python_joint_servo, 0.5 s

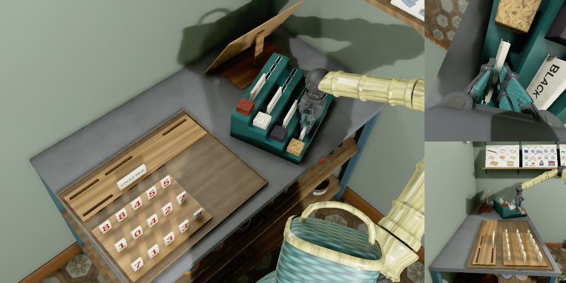R joints 159 57 6 106 -64 -65 79, 665 -550 57, 0 0 -100, 87 49 0, 8. Torso joints 499. Base. Camera -47 294 1337, 52 -31 -80, -52 -85 0
arm.servo_j([2.769, 1.002, 0.108, 1.848, -1.118, -1.133, 1.377])
arm.gripper.move(0.008)
torso.move(0.499)
base.move(0.000, 0.000, 0.000)

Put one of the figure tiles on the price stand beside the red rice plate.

arm.servo_j([2.769, 0.995, 0.109, 1.846, -1.114, -1.139, 1.376])
arm.gripper.move(0.022)
